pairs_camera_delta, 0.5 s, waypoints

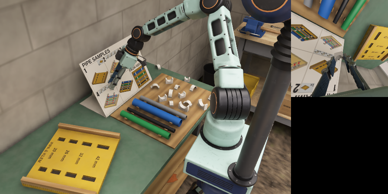R -160 -70 1328, -51 74 45, 19 61 -77, 31. Base. Camera 943, 2 -79 -61

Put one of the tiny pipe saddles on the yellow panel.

position x=-113 y=+103 z=-137 rotation rx=+0.6 ry=-23.5 rz=-18.1 grip=-10
